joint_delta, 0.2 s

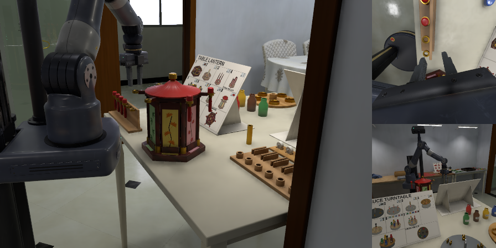R joints -69 41 79 -1 60 122, 233 459 194, 1 -1 -100, 79 61 0, 37. Torso joints 541. Base. Camera 216 -892 483, 16 93 -33, 99 -16 1

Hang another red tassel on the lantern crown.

R459547459503491540500 B500500500
